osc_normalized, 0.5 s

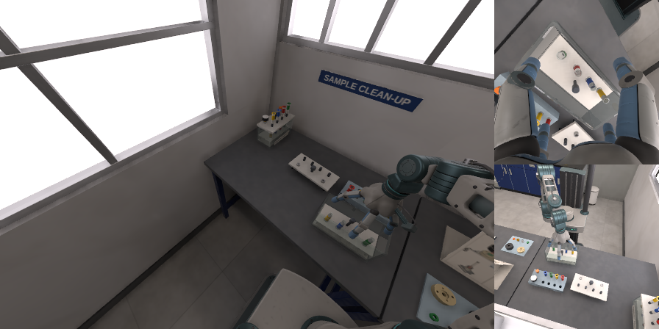R 463 79 161, -3 5 -100, -6 100 5, 160, tips 0 -93 157, 93 0 157, 0 93 158, -94 0 157. Base. Camera -2 215 734, 49 44 -76, 67 -74 0

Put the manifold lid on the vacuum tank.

[0.318, 0.461, 0.062, 0.136, -0.231, -0.072, -0.49, 0.000, 0.123, 0.003, -0.116, 0.000, 0.002, 0.000, -0.116, 0.001, 0.116, 0.000, 0.002, 0.000, 0.000, 0.000]
